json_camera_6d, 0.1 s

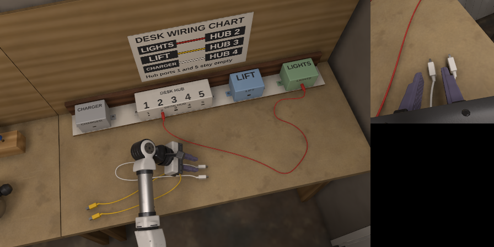R 33 150 1196, 76 28 59, 1 90 -44, 31. Base. Camera 1180, -6 -45 -89
{"arm": {"position": [0.033, 0.150, 1.196], "rotation": [0.649, -0.342, -0.679, 0.010, 0.897, -0.442], "gripper": 0.031}, "base": [0.000, 0.000, 0.000]}

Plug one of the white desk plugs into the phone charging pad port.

{"arm": {"position": [0.052, 0.157, 1.213], "rotation": [0.648, -0.344, -0.680, 0.011, 0.896, -0.443], "gripper": 0.031}, "base": [0.000, 0.000, 0.000]}
